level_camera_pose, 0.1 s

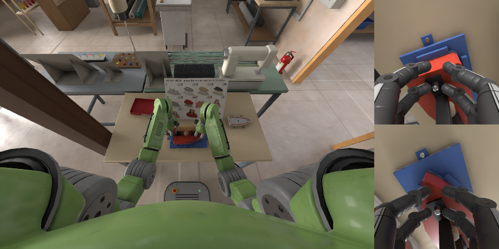R 79 724 351, -10 99 5, -36 1 -93, 15, tips 18 -15 147, 18 16 147, -18 16 147, -18 -16 146. L -88 726 360, 10 99 -5, 36 1 93, 15, tips 18 16 147, 18 -16 147, -18 -16 147, -18 16 147. Base. Head 0 60. Camera 816, 0 87 50, 100 0 0
R520681338490599505464501407015t500500500i500500500m500500500r500500500 L478681340510599495536501593015t500500500i500500500m500500500r500500500 B500500500 E500500

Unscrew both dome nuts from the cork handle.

R519681336493599508427500432015r500499500 L479682342507599492573500568015m500501500 E500499
